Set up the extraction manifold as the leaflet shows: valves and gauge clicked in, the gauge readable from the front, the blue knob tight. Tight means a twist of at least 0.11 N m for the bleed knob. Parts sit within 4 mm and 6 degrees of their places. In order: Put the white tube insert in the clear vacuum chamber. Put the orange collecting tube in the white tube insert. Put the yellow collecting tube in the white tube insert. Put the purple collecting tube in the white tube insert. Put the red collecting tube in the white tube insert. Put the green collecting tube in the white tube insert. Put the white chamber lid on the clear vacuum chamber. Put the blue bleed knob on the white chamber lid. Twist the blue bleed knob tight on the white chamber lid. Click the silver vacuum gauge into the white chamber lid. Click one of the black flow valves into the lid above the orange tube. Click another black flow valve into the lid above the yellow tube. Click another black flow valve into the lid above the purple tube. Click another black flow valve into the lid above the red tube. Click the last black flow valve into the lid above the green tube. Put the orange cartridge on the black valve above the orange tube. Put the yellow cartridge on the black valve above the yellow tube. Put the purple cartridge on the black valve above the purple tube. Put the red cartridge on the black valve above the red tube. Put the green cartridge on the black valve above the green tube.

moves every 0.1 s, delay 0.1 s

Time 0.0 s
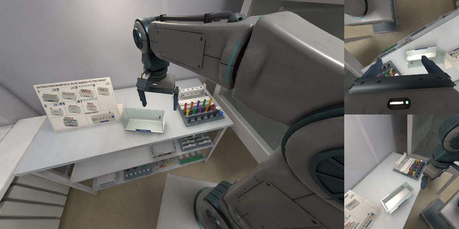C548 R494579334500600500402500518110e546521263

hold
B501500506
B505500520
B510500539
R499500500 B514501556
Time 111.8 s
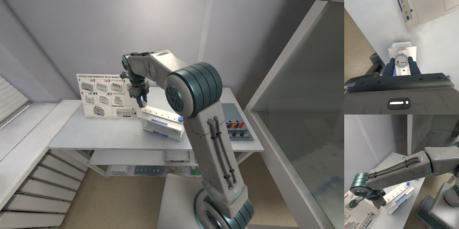C548 R466612373500600499536501593037e516538304

R501506500
R501506500501501500500
R501506500
R501505501
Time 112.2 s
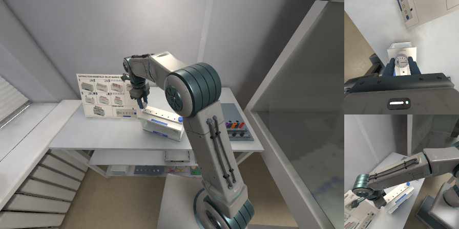C548 R466614373500600500537500593037e516539304

R501505501
R500506501
R500505500
R500505500
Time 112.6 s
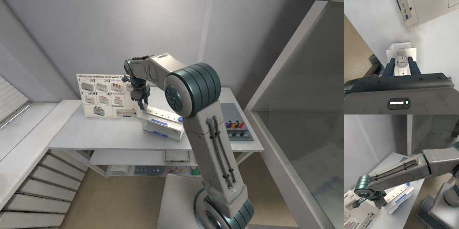C548 R466617374500600500537500593037e516539304

R501504500
R500506500
R500507500
R500505500
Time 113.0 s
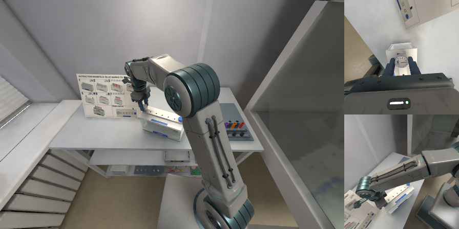C548 R466619374500600500537500593037e515539305

R500504500
R500504500
R500504500
R500504500
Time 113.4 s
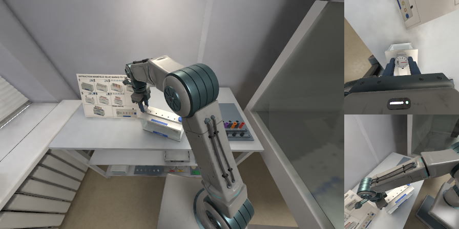C548 R466620374500600500537500593037e515539305

R500502500
R500501500
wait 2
R500501500500500500514
R500501500500500500513
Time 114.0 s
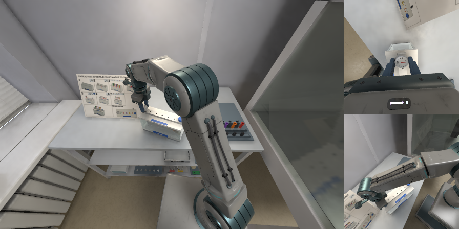C548 R466621374500600500537500593037e515540305

hold
hold
R501493500
R502481500
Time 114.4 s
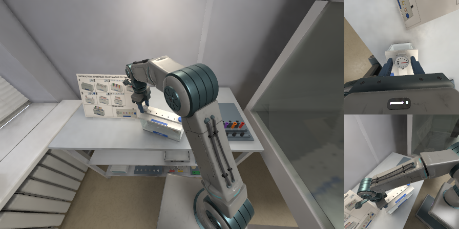C548 R466621374500600500537500593050e515540305

R510471499501499500500
R526469496
R545476493500497500500
R559488490499495500500
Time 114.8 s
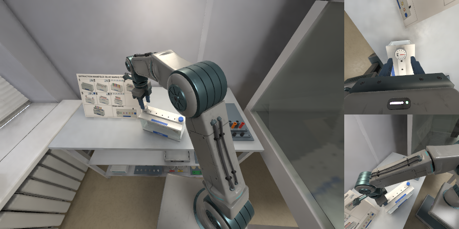C548 R471611373500600501536499593050e519536302

R566499489499495500500
R568506488500495500500
R568508488500495500481
R568509488500495499500
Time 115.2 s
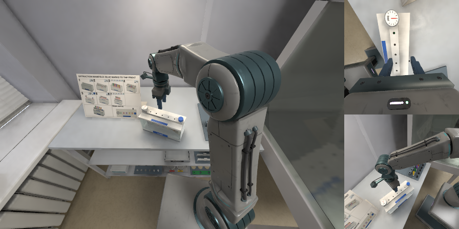C548 R496609369500600500530500596050e532528292

R568509489500495499500
R568509489500495500500
R568508489500495500500
R568509489500495499500
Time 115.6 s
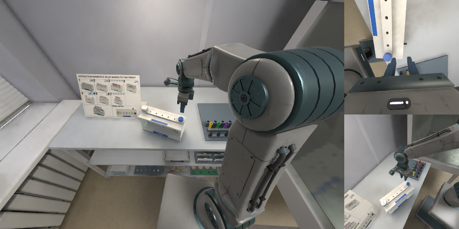C548 R524613364500600500522500597031e542524283

R568509489500495499500
R568509488499495499500
R568509488499495500500
R568509489500495500500
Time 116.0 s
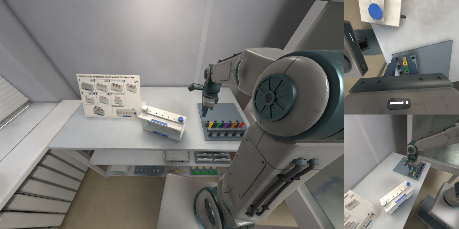C548 R552617359500600500515500599031e547523279

R568509489500495499500
R568509488500495499500
R567510489500495499500
R568512489500495500500
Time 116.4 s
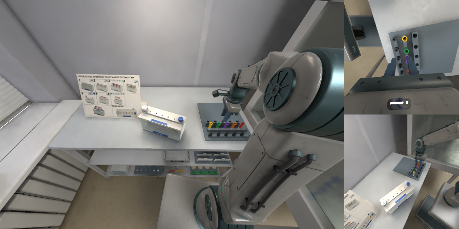C548 R580621354500600500508500600031e552524281

R564517489500495500500
R557523490500496499500
R543526492500497499500
R525525496
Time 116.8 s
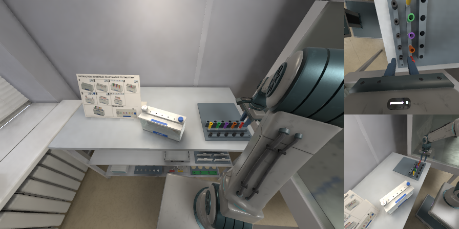C548 R606628349499600500501500600031e559527289

R510519498
R502509499
hold
hold
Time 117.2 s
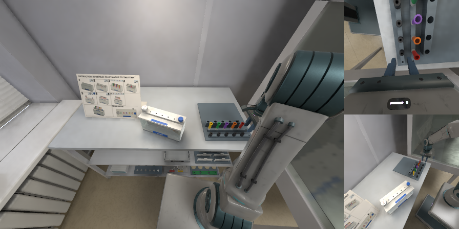C548 R613636348500600500500500600031e563529295

hold
R500500500
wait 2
R500510500
R499521500
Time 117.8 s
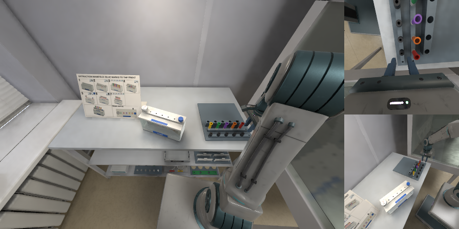C548 R613636348500600500500500600031e563529295

R499529500
R499531500
R500527500
R500520500
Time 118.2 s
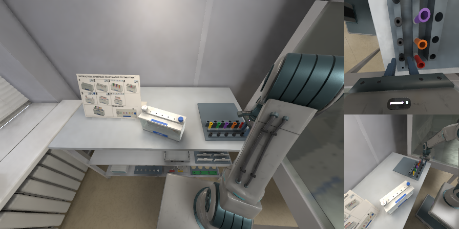C548 R613647348500600500500500600031e565532300

R500510500
R500503500
hold
R500500499500500500469
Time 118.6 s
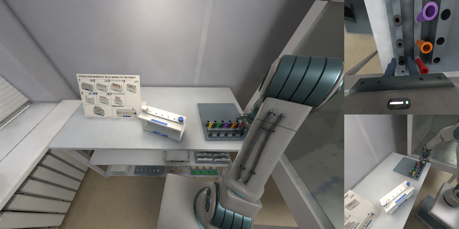C548 R613651348500600500500500600031e566534303

hold
R500500500
hold
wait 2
R500487500
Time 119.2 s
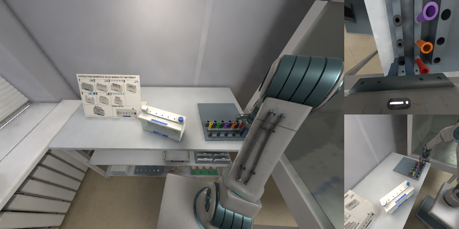C548 R613651348500600500500500600017e566534303

R498474500
R488462501
R475460502500501500500
R460462504499504500500
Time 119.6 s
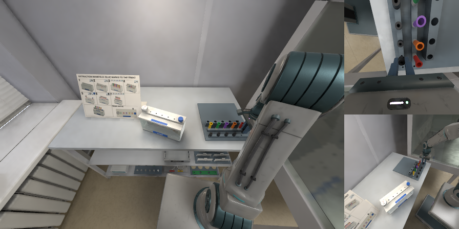C548 R610640349500600501500499600017e563530298

R449468504499507500500
R442475505500507500500
R439479505500507501500
R438480504500507501500
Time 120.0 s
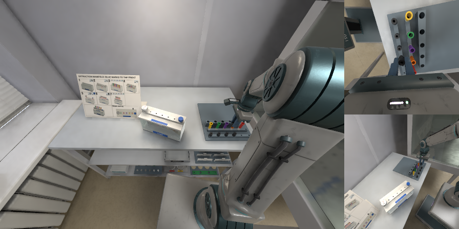C548 R589628350501600500509500600017e554525285

R438481505500506501500
R438482505500506500500
R438482505500507500500
R438481505500507501500
